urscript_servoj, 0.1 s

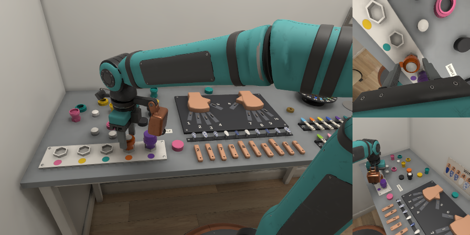R joints -60 -11 121 0 69 159, 291 405 56, 0 0 -100, 99 -15 0, 57. Camera -226 234 527, 81 3 -59, 8 -100 5
servoj([-1.0543, -0.1853, 2.1181, -0.0008, 1.2086, 2.7772])
rq_move(122)

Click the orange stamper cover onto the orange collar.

servoj([-1.0515, -0.1913, 2.0992, -0.0009, 1.2334, 2.7757])
